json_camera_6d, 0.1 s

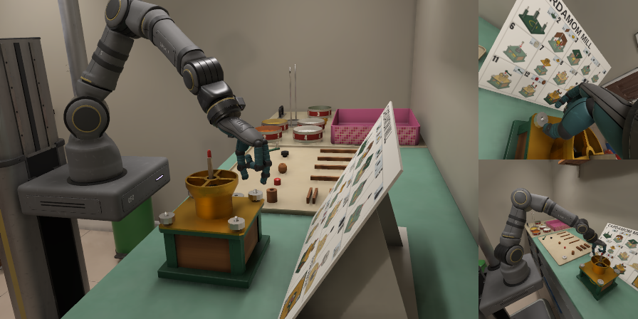R 28 31 774, 9 97 24, 66 12 -74, 22, tips 12 15 104, 13 63 105, 5 36 62. Base. Camera 1203, -6 -96 -29
{"arm": {"position": [0.028, 0.031, 0.774], "rotation": [0.747, -0.226, 0.625, 0.659, 0.123, -0.742], "gripper": 0.022, "thumb": [0.012, 0.015, 0.104], "index": [0.013, 0.063, 0.105], "middle": [0.005, 0.036, 0.062]}, "base": [0.000, 0.000, 0.000]}

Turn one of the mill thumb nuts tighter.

{"arm": {"position": [0.030, 0.039, 0.777], "rotation": [0.731, -0.239, 0.640, 0.675, 0.115, -0.729], "gripper": 0.022, "thumb": [0.013, 0.015, 0.104], "index": [0.013, 0.063, 0.105], "middle": [0.005, 0.036, 0.062]}, "base": [0.000, 0.000, 0.000]}
